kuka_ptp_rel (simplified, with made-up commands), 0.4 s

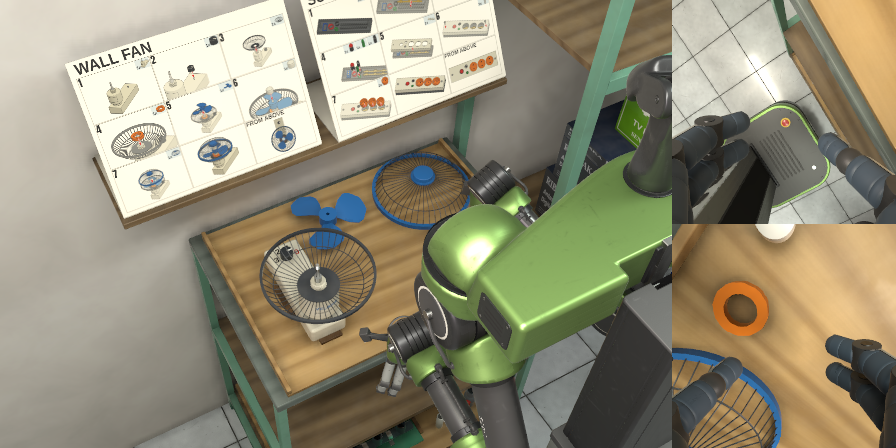R joints -18 1 114 -32 -87 -126, 502 -142 933, 7 4 -100, -76 64 -3, 63, tips 0 -41 146, 12 39 147, -12 39 147. L joints -2 -42 143 13 -68 138, 265 222 918, 3 21 -98, 79 -61 -10, 51, tips 0 35 145, 12 -34 147, -12 -34 147. Torso joints 679. Base. Camera -407 675 2354, 57 -29 -77, -47 -88 -1

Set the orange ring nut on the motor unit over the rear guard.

R: PTP_REL {A1 3.92, A2 2.30, A3 -4.16, A4 -0.83, A5 -1.69, A6 1.20}
R: GRIP(63.0)
L: PTP_REL {A1 0.04, A2 -0.04, A3 0.01, A4 0.03, A5 0.02, A6 -0.05}
L: GRIP(51.8)
